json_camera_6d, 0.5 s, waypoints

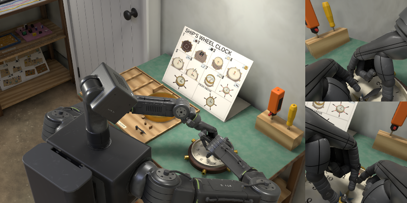R 251 201 1683, -28 50 82, 75 -42 51, 45, tips 12 0 104, 12 79 105, 5 37 62, -8 34 55, -18 33 50. L 235 183 1682, 14 98 17, -96 18 -20, 9, tips 12 -24 104, 13 -56 105, 5 -37 62, -9 -34 56, -18 -33 50. Base. Camera 2054, -1 -78 -63
{"right": {"position": [0.251, 0.201, 1.683], "rotation": [-0.597, -0.760, 0.257, 0.751, -0.417, 0.512], "gripper": 0.045, "thumb": [0.012, 0.000, 0.104], "index": [0.012, 0.079, 0.105], "middle": [0.005, 0.037, 0.062], "ring": [-0.008, 0.034, 0.055], "little": [-0.018, 0.033, 0.050]}, "left": {"position": [0.235, 0.183, 1.682], "rotation": [0.226, 0.134, -0.965, -0.964, 0.177, -0.201], "gripper": 0.009, "thumb": [0.012, -0.024, 0.104], "index": [0.013, -0.056, 0.105], "middle": [0.005, -0.037, 0.062], "ring": [-0.009, -0.034, 0.056], "little": [-0.018, -0.033, 0.050]}, "base": [0.000, 0.000, 0.000]}

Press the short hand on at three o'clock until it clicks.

{"right": {"position": [0.254, 0.209, 1.691], "rotation": [-0.597, -0.760, 0.257, 0.751, -0.417, 0.512], "gripper": 0.046, "thumb": [0.012, -0.001, 0.105], "index": [0.012, 0.079, 0.105], "middle": [0.005, 0.037, 0.062], "ring": [-0.008, 0.034, 0.055], "little": [-0.017, 0.033, 0.049]}, "left": {"position": [0.239, 0.193, 1.689], "rotation": [0.238, 0.135, -0.962, -0.961, 0.173, -0.214], "gripper": 0.009, "thumb": [0.012, -0.024, 0.104], "index": [0.013, -0.056, 0.105], "middle": [0.005, -0.037, 0.062], "ring": [-0.009, -0.034, 0.056], "little": [-0.017, -0.033, 0.049]}, "base": [0.000, 0.000, 0.000]}
